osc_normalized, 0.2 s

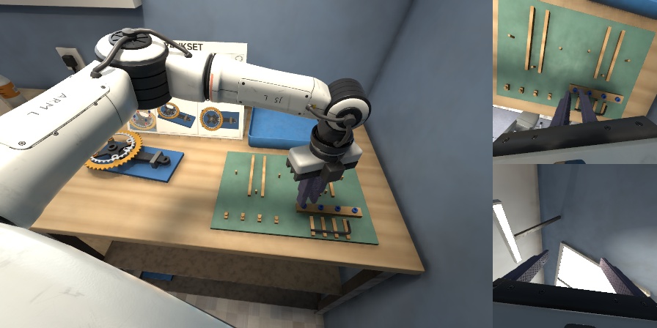R 385 -15 1883, 63 71 32, 44 2 -90, 128. L 459 1 923, 0 0 -100, 62 -79 0, 20. Base. Head 22 48. Camera 143 30 1359, 62 26 -74, 38 -92 0

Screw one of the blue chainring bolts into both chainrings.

[0.000, 0.000, 0.000, 0.000, 0.000, 0.000, -1.00, 0.008, -0.004, -0.088, 0.000, 0.000, 0.000, 0.68, 0.000, 0.000, 0.000, 0.000, 0.000]
